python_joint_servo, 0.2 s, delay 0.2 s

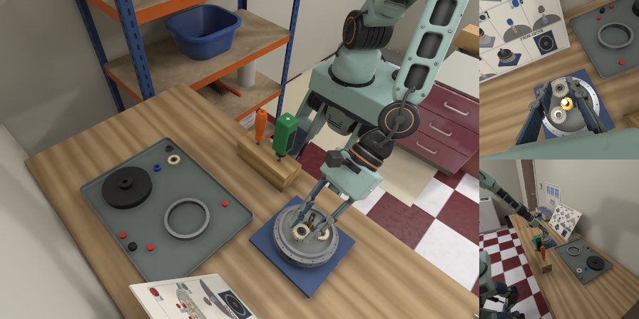R joints -52 30 -20 115 -68 19 -73, 563 232 125, 63 -8 -77, -13 -99 0, 34. Torso joints 374. Base. Camera 874 339 697, -46 -45 -77, -72 69 2
arm.servo_j([-0.907, 0.516, -0.341, 2.005, -1.186, 0.328, -1.278])
arm.gripper.move(0.034)
torso.move(0.374)
base.move(0.000, 0.000, 0.000)

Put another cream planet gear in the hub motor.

arm.servo_j([-0.920, 0.534, -0.360, 2.008, -1.215, 0.310, -1.239])
arm.gripper.move(0.001)
